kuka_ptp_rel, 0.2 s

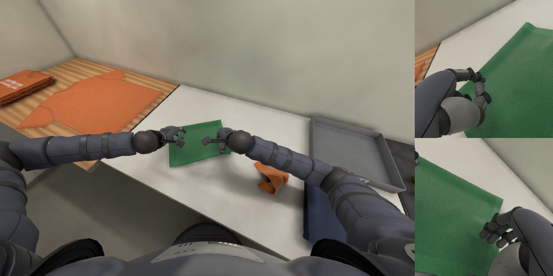R joints 44 32 -65 120 18 -85 70, 494 -59 51, 8 11 -99, 99 5 9, 53, tips 15 13 124, 21 81 125, 4 81 125, -13 81 122, -28 83 109. L joints 73 53 -97 124 25 -59 84, 500 130 56, 12 -15 -98, -98 14 -14, 0, tips 33 -78 95, 29 -110 121, 5 -40 64, -10 -37 59, -22 -37 55. Torso joints 662. Base. Head 0 52. Camera 126 0 567, 62 0 -78, 0 -100 0

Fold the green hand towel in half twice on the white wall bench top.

R: PTP_REL {A1 -1.26, A2 2.13, A3 -0.21, A4 2.64, A5 -1.00, A6 2.34, A7 -0.42}
R: GRIP(54.5)
R: SET_thumb({thumb_x 0.1, thumb_y -1.0, thumb_z 0.0})
R: SET_index({index_x 0.0, index_y 1.0, index_z 0.0})
R: SET_middle({middle_x 0.0, middle_y 1.0, middle_z 0.0})
R: SET_ring({ring_x 0.0, ring_y 1.1, ring_z 0.0})
R: SET_little({little_x -0.2, little_y 0.9, little_z 0.0})
L: PTP_REL {A1 -1.57, A2 0.13, A3 0.39, A4 5.42, A5 -3.33, A6 -8.81, A7 6.65}
